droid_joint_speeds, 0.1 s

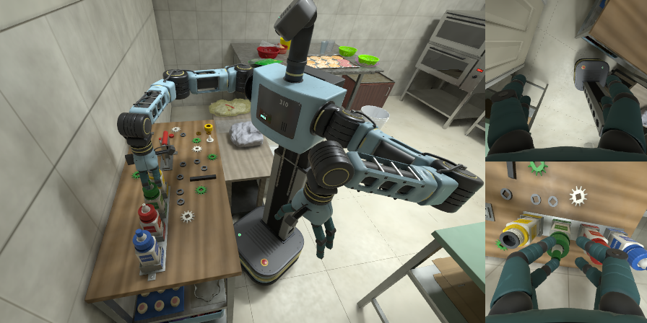R joints 92 23 -90 70 92 -91 -25, 561 -119 1065, 0 0 -100, 33 95 0, 28, tips 19 -22 131, 19 22 131, -19 22 131, -19 -18 128. L joints 106 86 -88 124 -79 104 -50, 359 341 1140, 0 0 -100, 0 -100 0, 112, tips 19 66 131, 19 -66 131, -19 -66 131, -19 66 131. Torso joints 779. Base. Camera 685 458 1628, -51 -55 -66, -76 65 5

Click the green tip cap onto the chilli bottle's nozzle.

[0.09, 0.02, 0.05, 0.03, 0.04, -0.10, 0.01, 0.75, 0.000, 0.000, 0.000, 0.000, 0.000, 0.000, 0.000, 0.000, 0.000, 0.000, -0.013, 0.011, 0.00, 0.01, 0.00, 0.01, 0.00, 0.00, 0.00, 0.00, 0.000, 0.000, 0.000, 0.000, 0.000, 0.000, 0.000, 0.000, 0.000, 0.000, 0.000, 0.000, -0.001, 0.000, 0.000, 0.00]
